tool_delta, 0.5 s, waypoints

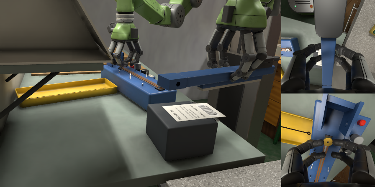R -44 216 853, 2 100 -2, 68 0 73, 19, tips 19 -17 130, 18 18 130, -18 15 130, -18 -15 130. L 203 132 518, 0 100 0, 52 0 -86, 29, tips 18 22 146, 18 -23 146, -18 -23 146, -18 22 146. Base. Camera 292, 2 35 94, 100 -5 0

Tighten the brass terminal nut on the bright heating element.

R502493500501500547482t500507498i500491497m500493497r500508497 L500500499500500500485t500467483i501546472m501546472r501454471 B500500500
